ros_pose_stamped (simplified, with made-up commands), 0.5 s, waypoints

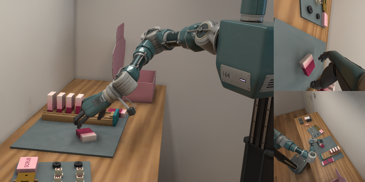R 425 -410 80, 0 -67 -75, 98 15 -14, 78, tips 15 0 125, 23 93 125, 7 93 125, -10 40 66, -22 39 59. Base. Camera 877 854 592, -44 -85 -28, -89 45 5
pose: {position: {x: 0.4254, y: -0.4101, z: 0.0804}, orientation: {x: 0.588, y: 0.726, z: -0.278, w: 0.223}}
gripper: {position: 0.0779}
thumb: {thumb_x: 0.0154, thumb_y: 0.0002, thumb_z: 0.1246}
index: {index_x: 0.0234, index_y: 0.0931, index_z: 0.1253}
middle: {middle_x: 0.0067, middle_y: 0.0932, middle_z: 0.1253}
ring: {ring_x: -0.0100, ring_y: 0.0399, ring_z: 0.0662}
little: {little_x: -0.0216, little_y: 0.0387, little_z: 0.0593}
base: {forward: 0.0000, left: 0.0000, turn_left: 0.000}

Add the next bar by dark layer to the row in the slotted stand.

pose: {position: {x: 0.4334, y: -0.3940, z: 0.0704}, orientation: {x: 0.667, y: 0.681, z: -0.211, w: 0.218}}
gripper: {position: 0.0781}
thumb: {thumb_x: 0.0155, thumb_y: 0.0011, thumb_z: 0.1246}
index: {index_x: 0.0233, index_y: 0.0933, index_z: 0.1253}
middle: {middle_x: 0.0067, middle_y: 0.0933, middle_z: 0.1253}
ring: {ring_x: -0.0100, ring_y: 0.0401, ring_z: 0.0655}
little: {little_x: -0.0218, little_y: 0.0395, little_z: 0.0588}
base: {forward: -0.0001, left: -0.0001, turn_left: 0.000}
